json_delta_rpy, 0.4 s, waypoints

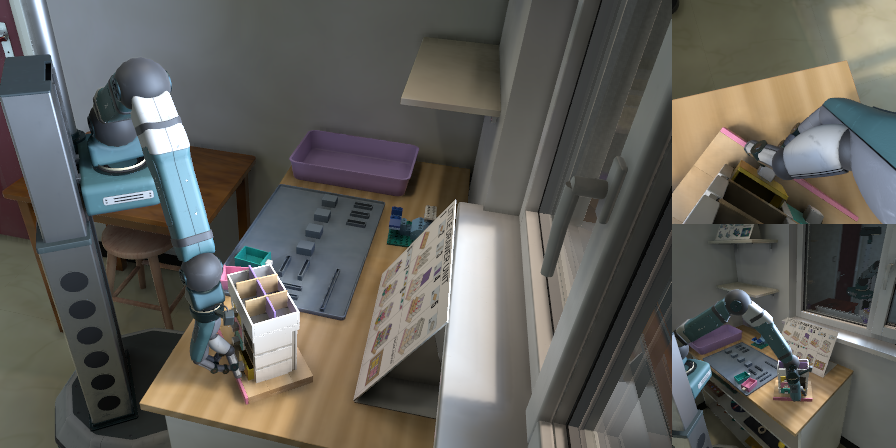R 193 -521 43, 61 -11 -78, -79 -1 -62, 0, tips 50 43 119, 19 51 122, 6 41 64. Base. Camera 49 -1319 948, 34 75 -56, 92 -38 5

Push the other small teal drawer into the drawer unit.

{"arm": {"position": {"x": 11.7, "y": 0.1, "z": -0.1}, "rotation": {"roll": 0.0, "pitch": 0.0, "yaw": 0.5}, "thumb": {"thumb_x": 1.2, "thumb_y": 0.0, "thumb_z": -0.4}, "index": {"index_x": 0.0, "index_y": -0.1, "index_z": 0.0}, "middle": {"middle_x": 0.0, "middle_y": 0.5, "middle_z": 0.4}}, "base": {"forward": -0.1, "left": 0.0, "turn_left": 0.0}}
